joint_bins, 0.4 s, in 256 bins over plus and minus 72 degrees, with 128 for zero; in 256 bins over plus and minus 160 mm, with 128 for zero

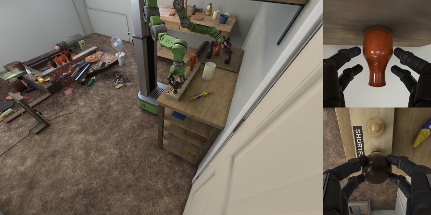R joints 38 3 49 49 44 -124 4, 457 -489 919, 2 0 -100, 100 1 2, 30, tips 19 -23 146, 18 23 146, -18 25 146, -18 -26 146. L joints 29 14 3 63 56 -36 -136, 668 415 869, 87 5 -50, -6 100 0, 55, tips 18 36 146, 18 -36 146, -18 -35 146, -18 35 146. Torso joints 808. Base. Camera 721 -1198 1514, -31 59 -75, 88 48 1

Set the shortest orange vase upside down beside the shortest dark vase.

128 129 125 127 126 131 126 69 129 113 133 126 150 137 126 151 137 126 104 137 128 131 125 124 132 131 122 86 128 124 128 128 133 128 128 133 128 128 124 128 128 128 128 128
